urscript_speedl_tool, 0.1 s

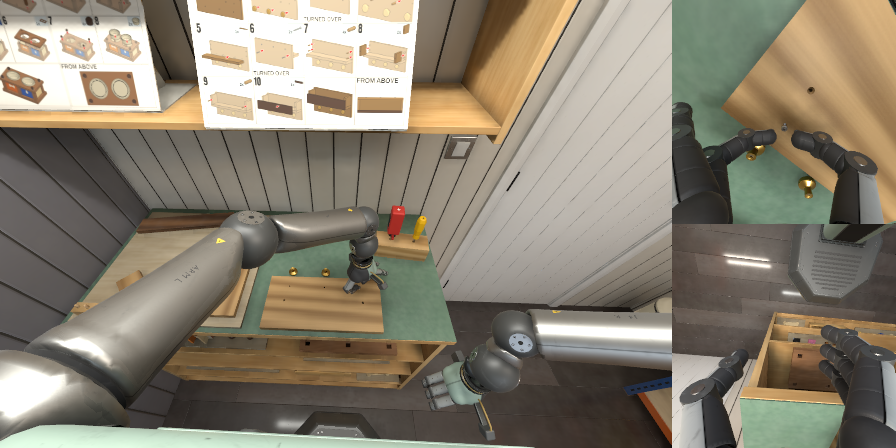R 286 738 110, 0 100 -1, -99 0 -14, 83, tips 0 -51 145, 23 50 147, 0 50 146, -23 50 147. L 79 745 407, 3 100 1, -79 3 -61, 15, tips 0 17 129, 23 -99 132, 0 -15 131, -23 -100 132. Base. Head 2 47. Camera 1641, 0 73 68, 100 0 0

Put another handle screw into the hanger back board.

speedl(in_tool([0.000, 0.000, 0.000, 0.00, 0.00, 0.00]), a=5) # right
rq_move(86) # right
set_thumb([0.000, 0.000, 0.000]) # right
set_index([0.000, 0.000, 0.000]) # right
set_middle([0.000, 0.000, 0.000]) # right
set_ring([0.000, 0.000, 0.000]) # right
speedl(in_tool([-0.006, 0.005, -0.080, 0.00, 0.00, 0.00]), a=5) # left
rq_move(224) # left
set_thumb([0.000, 0.000, 0.000]) # left
set_index([0.000, 0.000, 0.000]) # left
set_middle([0.000, 0.000, 0.000]) # left
set_ring([0.000, 0.000, 0.000]) # left
set_base([0.000, 0.000, 0.00])
set_head([0.00, 0.00])
